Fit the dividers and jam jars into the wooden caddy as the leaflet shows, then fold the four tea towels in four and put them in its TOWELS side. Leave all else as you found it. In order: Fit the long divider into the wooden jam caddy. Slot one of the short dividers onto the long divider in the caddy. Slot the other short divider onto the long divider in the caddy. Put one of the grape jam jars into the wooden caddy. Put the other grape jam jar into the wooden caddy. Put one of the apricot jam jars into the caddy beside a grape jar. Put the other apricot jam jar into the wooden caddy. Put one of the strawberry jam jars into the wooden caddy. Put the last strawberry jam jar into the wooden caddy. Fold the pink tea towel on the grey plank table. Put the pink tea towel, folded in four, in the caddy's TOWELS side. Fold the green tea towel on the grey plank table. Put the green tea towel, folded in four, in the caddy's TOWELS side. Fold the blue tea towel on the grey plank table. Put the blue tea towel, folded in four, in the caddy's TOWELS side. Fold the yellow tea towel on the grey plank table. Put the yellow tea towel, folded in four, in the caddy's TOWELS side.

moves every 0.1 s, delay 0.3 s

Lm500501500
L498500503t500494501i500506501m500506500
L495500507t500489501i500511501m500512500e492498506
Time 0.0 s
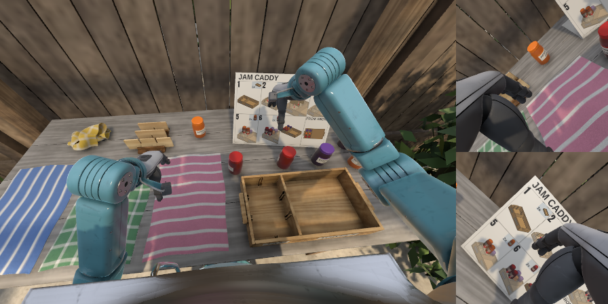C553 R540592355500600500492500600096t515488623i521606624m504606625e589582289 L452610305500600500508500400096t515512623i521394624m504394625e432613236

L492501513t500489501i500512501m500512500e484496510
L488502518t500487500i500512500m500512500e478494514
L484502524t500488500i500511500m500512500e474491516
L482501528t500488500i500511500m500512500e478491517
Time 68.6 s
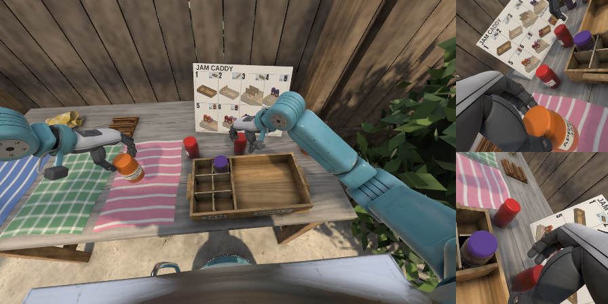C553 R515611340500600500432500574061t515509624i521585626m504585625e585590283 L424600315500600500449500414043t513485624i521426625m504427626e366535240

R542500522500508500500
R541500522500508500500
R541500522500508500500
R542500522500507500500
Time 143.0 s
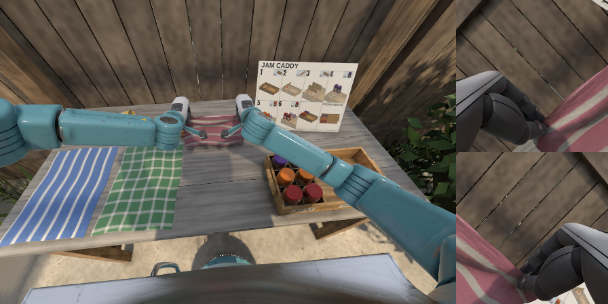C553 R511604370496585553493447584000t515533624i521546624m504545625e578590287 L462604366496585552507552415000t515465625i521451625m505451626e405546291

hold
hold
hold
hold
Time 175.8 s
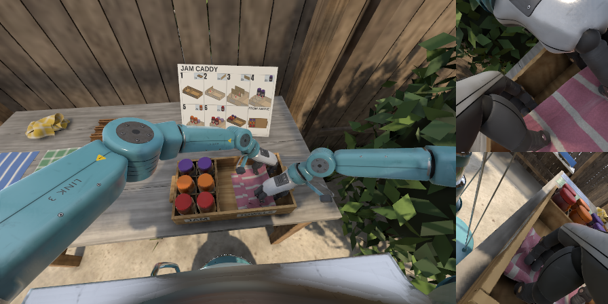C553 R536642302498600500400498491030t515525624i521570625m504569625e616559280 L534642329502600500400502491030t515476624i521431625m504431625e456562294

R499471501500502500500 L493469500500499500500e480484507
R499469503500504500500 L488468501500497500500e475485506
R500470505500507500500 L481470501500495500500e470485505
R501471506500510500500 L476473501499494500500
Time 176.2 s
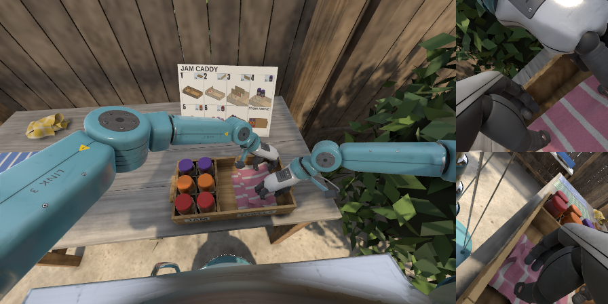C553 R536633302498600500400498491030t515525624i521570625m504569625e618556279 L533632329501600501400502490030t515476624i521431625m504431625e452557296

R502472507500512500500 L474474501499494500500
R502474507500512500500 L475476502500494500500
R502478507500510500500 L478479501500494500500
R502483506500508500500 L483484501499496500500
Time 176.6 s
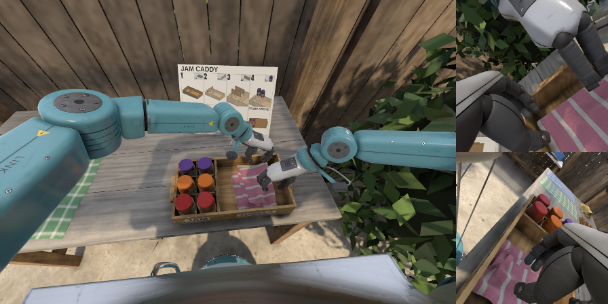C553 R536621304498600500400498503030t515525624i521570625m504569625e621550277 L525620329502600500401502483030t515476624i521431625m504431625e440551299

R501488504500506500500 L488489501499497500500
R501493502 L493493500
R501497501500501500500 L497497500
R500499500
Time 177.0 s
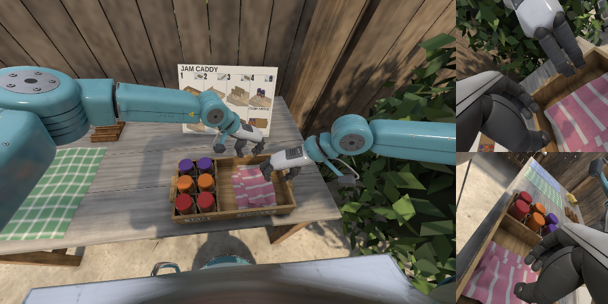C553 R537613307498600500401498516030t515525624i521570625m504569625e623547274 L517612330502600500403502476030t515476624i521431625m504431625e430542299

hold
hold
R500500500 Le504492501
Re500497501 Le508480501
Le511472500
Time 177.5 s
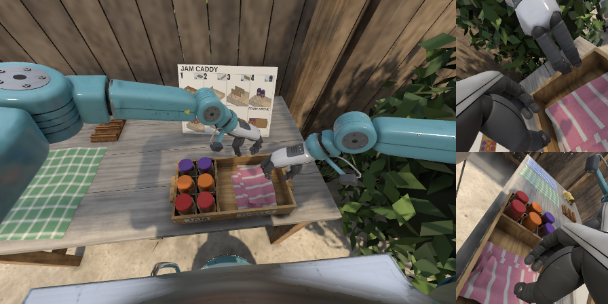C553 R537611307498600500402498518030t515525624i521570625m504569625e624546273 L515611330502600500403502475030t515476624i521431625m504431625e428540299

Le514471499
Le516476499
Le513480498
Le514483498
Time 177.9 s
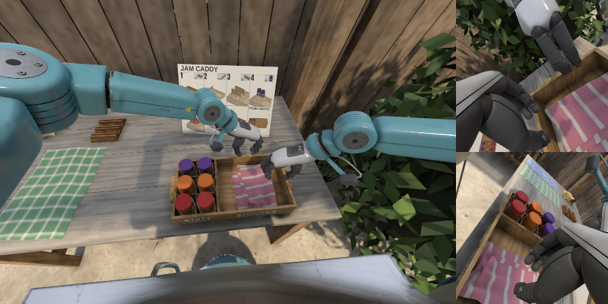C553 R537611307498600501402498518030t515525624i521570625m504569625e624545273 L515611330502600500403502475030t515476624i521431625m504431625e431534299

Le513483497
Le512486498
Re500502500 Le510490498
Rt500498500i500501500m500502500e500500500 L500500500t500501500i500499500m500499500e510491498
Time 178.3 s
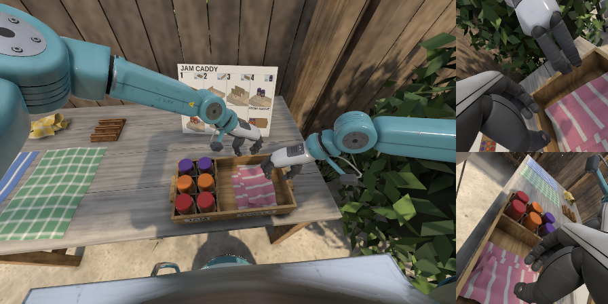C553 R537611307498600500402498518030t515525624i521570625m504569625e624545273 L515611330502600500403502475030t515476624i521431625m504431625e437525298

R499500501500502500500t500493500i500507500m500507500 L496500500500498500500t500507500i500493500m500493500
R498500503500504500500 L492500500500495500500
R497499506500507500500 L486499500500492500500
R497499509500510500500 L480498500500489500500
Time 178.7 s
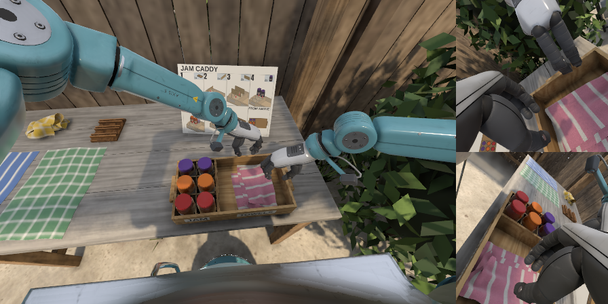C553 R537611307498600500402498518030t515524624i521570625m504570625e624545273 L515611330502600500403502475030t515476624i521431625m504431625e442520297

R496499511500513500500 L474497500500486500500
R494499512500515500500 L471498501500484500500
R495499511500513500500 L474498501500486500500
R496499509500510500500 L481499500500490500500e493491496
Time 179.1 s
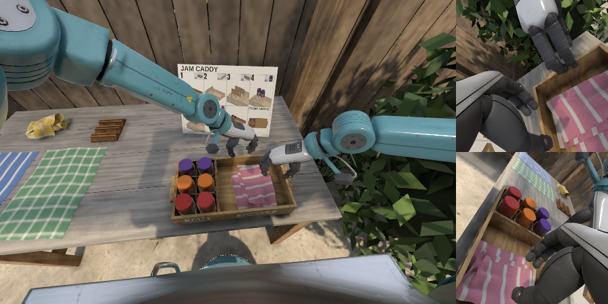C553 R536611310498600500404498527043t515518624i521576625m504576625e623545274 L510611330502600501406502465044t515482624i521424625m504424625e440515296

R498499507501508500500 L486499500500493500500e490496498
R498499506501507500500 L487499501500493501500e490497498
R498499505500507500500 L486499500499493501500
R496500508500510500500 L481499500499490500500
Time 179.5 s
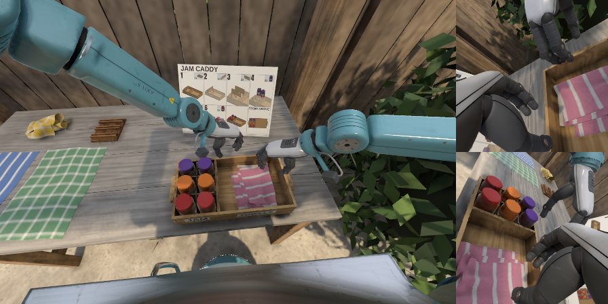C553 R534610314498600500410498544043t515518624i521576625m504576625e622546277 L500610330502600501415503448044t515483624i521424625m504424625e438508293

R495499512500513500500 L473498500500486500500e478497496
R494499513500515500500 L470498501500483500500e474498495
R493499513500516500500 L472498501500482500500e475500495
R492500512500517500500 L478499501500483500500e478502496
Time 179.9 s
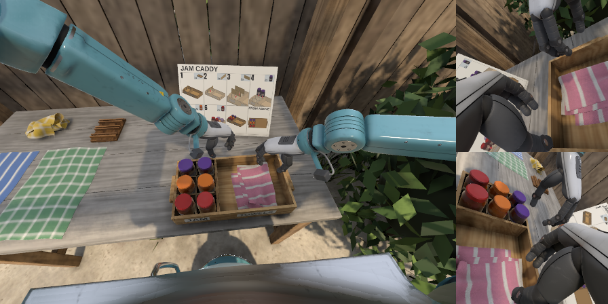C553 R533610317498600501416498555043t515518624i521576625m504576625e620547278 L493609330501600501421502438044t515483624i521424625m504424625e433507292

R491499513501517500500 L483500501500483501500e483505498
R489500512500516500500 L486501501500483501500e484507499
R487500511500516500500 L487501501500483500500e485511500
R487500511500516500500 L487501500500482500500e485512500
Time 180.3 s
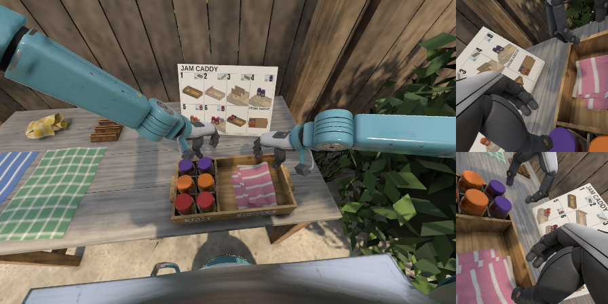C553 R530610322499600501431498572044t515518624i521576625m504576625e617549282 L482608331502600501439502421044t515483624i521424625m504424625e422507290

R487500511500516500500 L487501501500482500500e485513500
R488500511500516500500 L488501501500483500500e485514500
R488500511501516500500 L488501501500483500500e486515500
R488500511500516500500e476505515 L487502501500483500500e488516502
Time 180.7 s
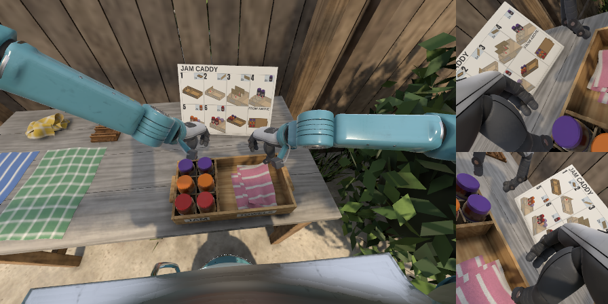C553 R525610327499600501449498586044t515518624i521576625m504576625e610552289 L476609331501600502461502408044t515483624i521424625m504424625e416511290

R487500510500516500500e475503515 L487502501500483500500e489517501
R488499510500515499500 L488501501500484500500e489516500
R490501508500513499500 L490501500500487500500e492518500
R493500507501509500500 L493500500500490500500e494514500
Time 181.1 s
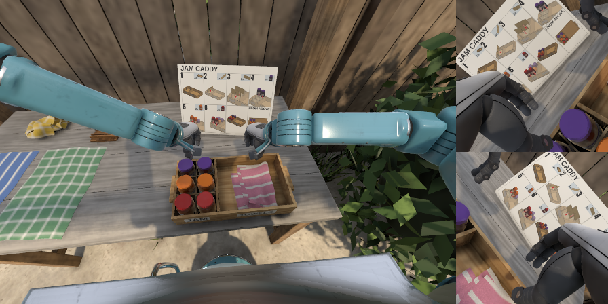C553 R520610332499600501471498596044t515518624i521576625m504576625e601555295 L471609332500600502485502401044t515483624i521424625m504424625e410517290

R495500504501506500500 L495500500500493500500e496511500
R498500502500504500500 Le498507500
R499500501 L499501500500499500500
hold
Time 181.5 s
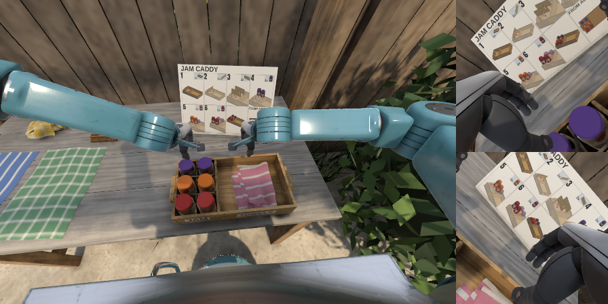C553 R516610335500600502489498599044t515518624i521576625m504576625e592556300 L466610332500600502504502400044t515483624i521424625m504424625e406524290

hold
hold
B500503500
B500508500
B500515500
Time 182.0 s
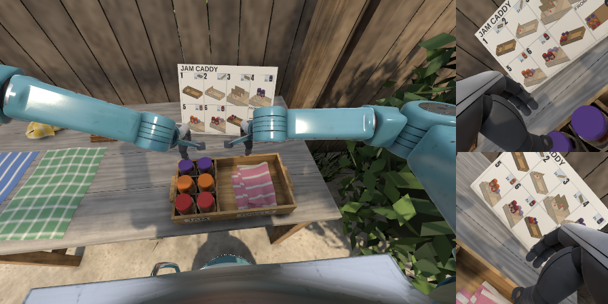C553 R515610336500600502493498600044t515518624i521576625m504576625e590556300 L466610332500600502508502400044t515483624i521424625m504424625e405526290

B500523500
B500529499
B500535499
B500541499
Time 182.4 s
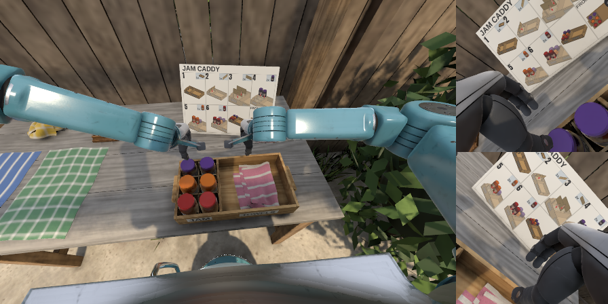C553 R515610336500600502492498600044t515518624i521576625m504576625e590556300 L465610332500600502508502400044t515483624i521424625m504424625e405526290

B500547499
B499552499
B499556499
B500560499
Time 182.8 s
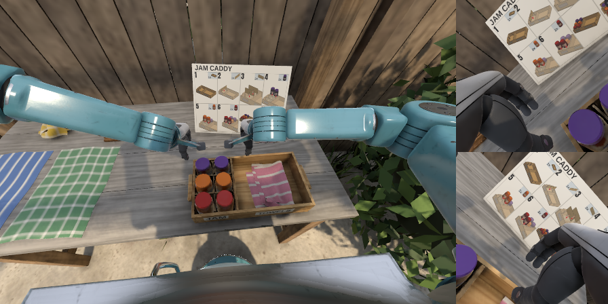C553 R515610336500600502492498600044t515518624i521576625m504576625e590556300 L465610332500600502508502400044t515483624i521424625m504424625e405526290

B500564499
L499500501 B500567499
B500570499
B499571499
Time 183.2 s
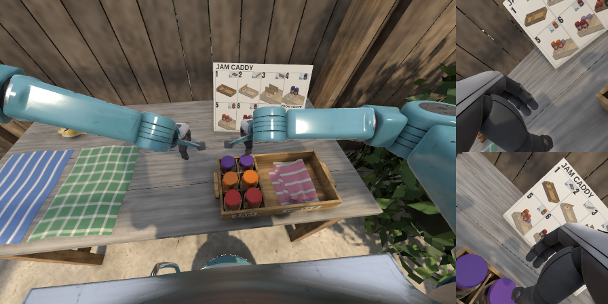C553 R515610336500600502492498600044t515518624i521576625m504576625e590556300 L466610332500600502508502400044t515483624i521424625m504424625e405526290

B499572499
B500572499
B500572499
B500571499
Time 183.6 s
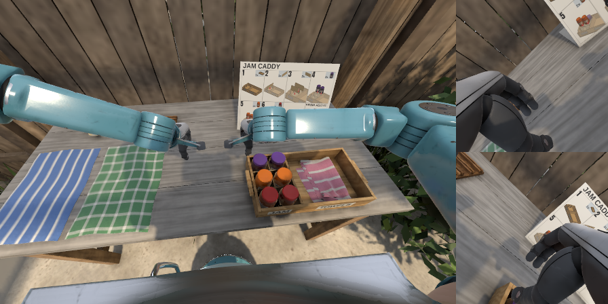C553 R516610336500600502492498600044t515518624i521576625m504576625e591556300 L466610332500600502508502400044t515483624i521424625m504424625e405526290

B500569499
B500567499
B499564499
B499561499
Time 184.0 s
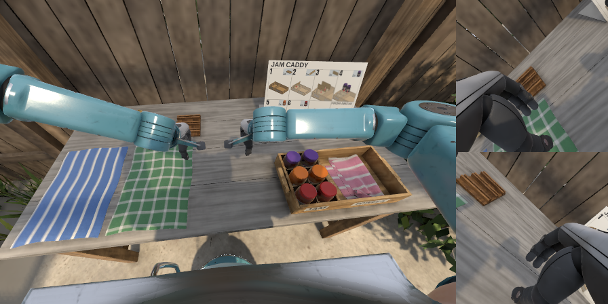C553 R516610336500600502492498600044t515518624i521576625m504576625e591556300 L466610332500600502508502400044t515483624i521424625m504424625e405526290

B500557499
L501500500 B500552499
B500546499
B500541499
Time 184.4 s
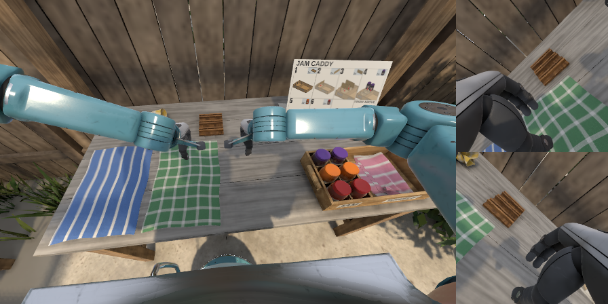C553 R516610336500600502492498600044t515518624i521576625m504576625e591556300 L466610332500600502508502400044t515483624i521424625m504424625e406526290

B500535499
B500529500
B500523500
R501500500 B500516500
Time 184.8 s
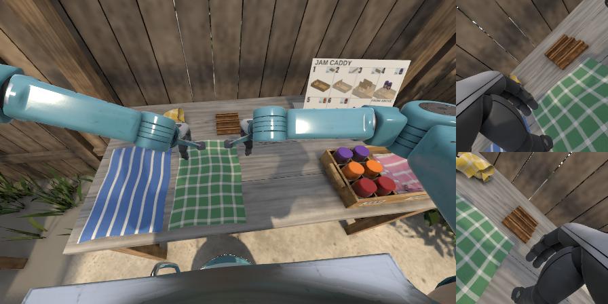C553 R516610336500600502492498600044t515518624i521576625m504576625e591556300 L466610332500600502508502400044t515483624i521424625m504424625e406526290

B500509500
hold
hold
R501505500 L501505500
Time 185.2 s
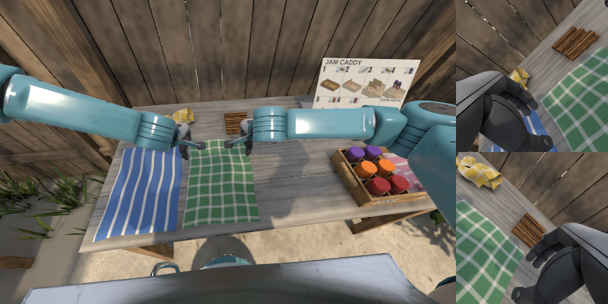C553 R516610336500600502492498600044t515518624i521576625m504576625e591556300 L466610332500600502508502400044t515483624i521424625m504424625e406526290

R501510499 L501510499
R502517498 L502517498
R503523498 L503522498500499500500
R503529498500499500500 L504528498
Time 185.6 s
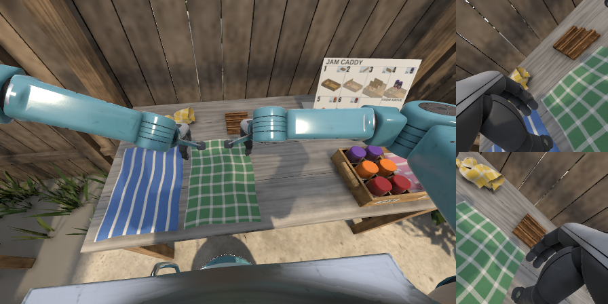C553 R515610336500600502492498600044t515518624i521576625m504576625e590557300 L466610332500600502508502400044t515483624i521424625m504424625e405526290

R503532498 L504532498
R503532498e501513495 L504533497
R504533498e500512495 L504533497500499500500e505532502
R504533498500499500500 L504533498e506532501
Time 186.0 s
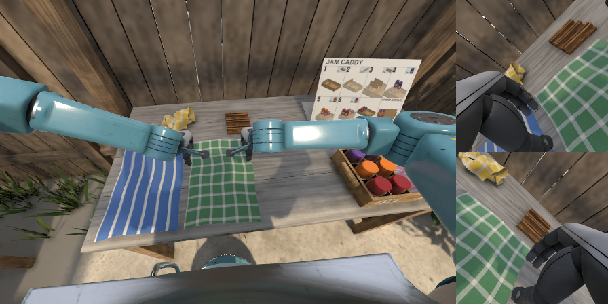C553 R517619335500600501492499600044t515518624i521576625m504576625e591562298 L467619331500600501508501400044t515483624i521424625m504424625e408533292

R503533498 L503533498e508527501
R502529498 L502529499501500500500
R501524499 L501524499
R500518499 L501518500
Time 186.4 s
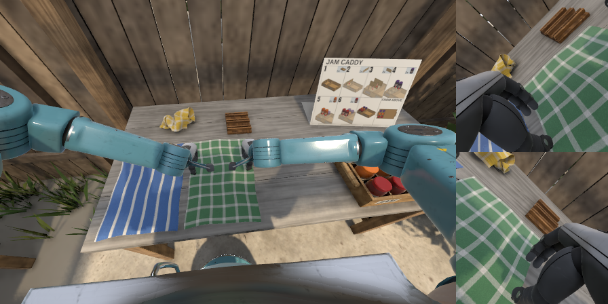C553 R518633334500600501491499600044t515518624i521577625m504576625e591567296 L469633330500600501509501400044t515483624i521424625m504424625e410545294

R500513500 L500513500e500513497
R500510500 L500510500e498513496
R500508500 L499509500e497512496
R500506500 Le498509497
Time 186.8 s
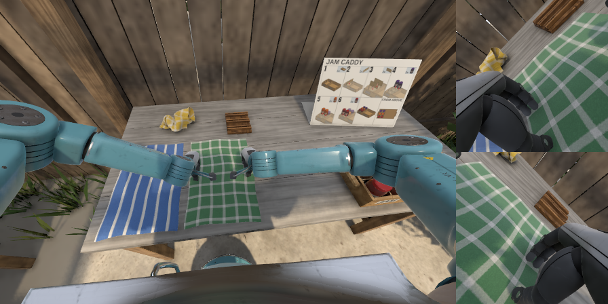C553 R519643334500600501491499600044t515518624i521577625m504576625e590572294 L469643330500600502509502400044t515483624i521424625m504424625e413553293

L500502500
hold
hold
Rt500505500i500495500m500495500 Lt500495500i500505500m500505500
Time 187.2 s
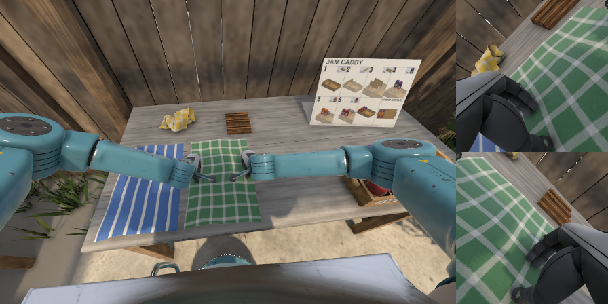C553 R518646334500600502491498600044t515517624i521577625m504576625e589574294 L469646330500600502509502400044t515483624i521424625m504424625e412557292

hold
Ri500495500m500495500 Li500505500m500505500
Rt501504500i500495500m500495500 Lt500495500i500506500m500505500
Rt501504500i500495500m500495500 Li500505500m500505500
Ri500495500m500495500 Lt500496500i500506500m500505500
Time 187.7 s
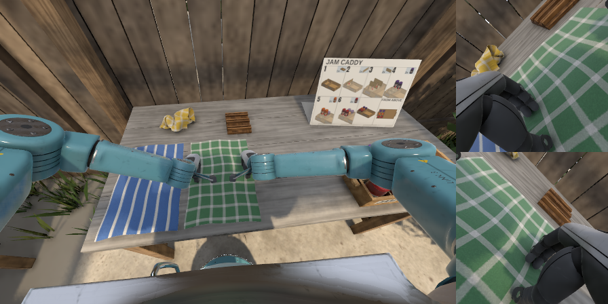C553 R518646334500600501491499600039t515519624i521573625m504573625e589574294 L469647330500600502509502400039t515481624i521427626m504427625e412558292

Rt500504500i500495500m500495500 Lt500495500i500506500m500505500
Rt500504500i500495500m500495500 Lt500495500i500506500m500505500
Rt500505500i500495500m500495500 Lt500495500i500506500m500505500
Ri500495500m500495500 Lt500494500i500506500m500505500
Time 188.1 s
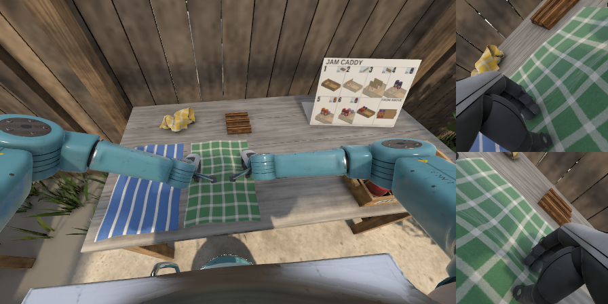C553 R518646334500600501491499600031t515521624i521568625m504567625e589574294 L469646330500600502509502400031t515479624i521433626m504433625e412558292

Rt501505500i500495500m500495500 Lt500494500i500506500m500505500
Rt501505500i500494500m500495500 Lt500493500i500507500m500505500
Rt501506500i500494500m500495500 Lt500497499i500508499m500505500
Rt500506500i500494500m500495500 Li500508499m500505500
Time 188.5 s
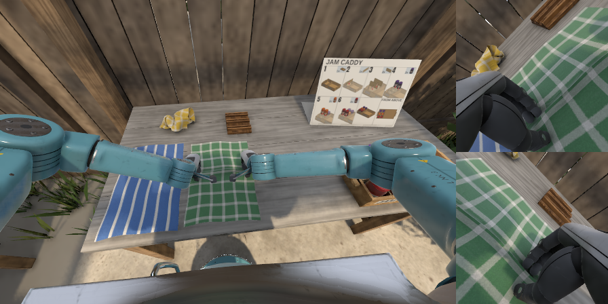C553 R518646334500600501491499600023t514524624i521562626m504561625e589574294 L469646330500600502509502400022t515476625i521440626m504438625e412558292

Rt500506500i500494500m500495500 Li500507499m500505500
Rt500506500i500494499m500495500 Li500506499m500505500
Rt500506500i500493499m500495500 Lm500505500
Rt500507500m500495500 Li500503499m500505500
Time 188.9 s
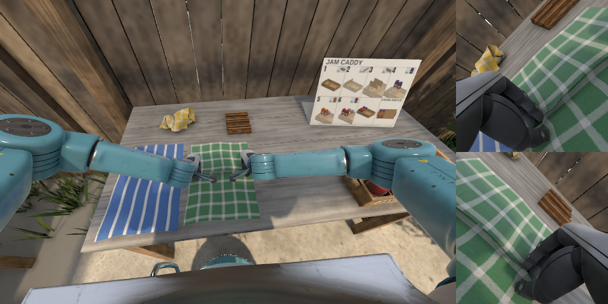C553 R518646334500600501491499600012t515528625i521555626m504555625e589574294 L469646330500600502509502400012t515472624i521447626m504445625e412558292

Rt500507499m500495499 Lt500497500i500501500m499500500
Rt501510497i499496498m500497498 Lt501485497i499508497m500503498
Rt502523492i498487494m500493496 Lt503472491i497516492m501507495
Rt504534485i497479490m501490494 Lt504466486i497520489m501511494
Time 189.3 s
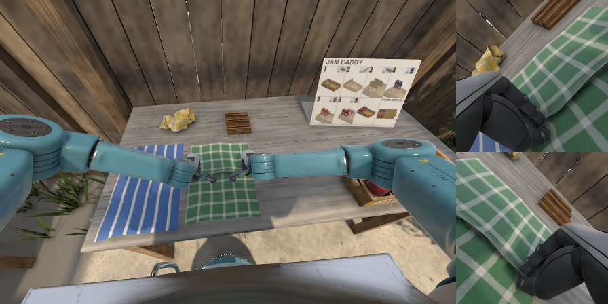C553 R518646334500600501491499600003t515532625i521550625m504550626e589574294 L469647330500600502509502400006t515473624i521452625m504451625e412558292

Rt505535483i497477488m501489494
Lt503469486
Rt506535483i497478488 Lt503469486i497520489m499509496
Lt503468486m499510495
